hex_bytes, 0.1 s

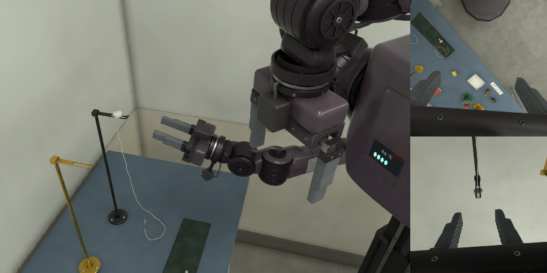R -99 542 714, -93 -26 24, -25 1 -97, 48. L 108 335 365, 0 100 0, 51 0 -86, 110. Camera 927, 0 62 78, 100 -1 0

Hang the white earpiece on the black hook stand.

done
